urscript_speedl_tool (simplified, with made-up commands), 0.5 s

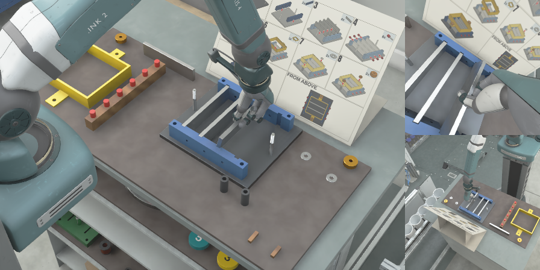R 88 997 921, -35 89 -30, 69 46 56, 0, tips 43 52 116, 20 43 115, 6 40 64. Base. Camera 1079, 0 74 67, 100 0 0

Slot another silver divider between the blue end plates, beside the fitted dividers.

speedl(in_tool([0.009, 0.006, 0.011, 0.01, -0.01, -0.02]), a=5)
rq_move(255)
set_thumb([0.022, -0.007, 0.003])
set_index([0.000, 0.000, 0.000])
set_middle([0.000, 0.000, 0.000])
set_base([0.000, 0.000, 0.000])
